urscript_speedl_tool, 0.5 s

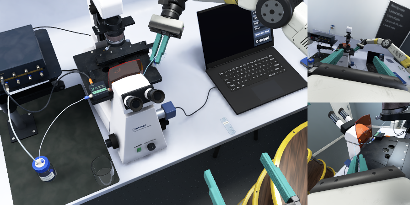R 6 772 735, -32 47 -82, -93 0 36, 8. L 166 578 255, -28 9 96, 96 -4 28, 110. Camera 1791, 0 81 58, 100 0 0

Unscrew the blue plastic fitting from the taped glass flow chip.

speedl(in_tool([0.005, 0.012, 0.002, -0.52, -0.01, 0.27]), a=5) # right
rq_move(243) # right
speedl(in_tool([0.000, 0.000, 0.000, 0.00, 0.00, 0.00]), a=5) # left
rq_move(0) # left
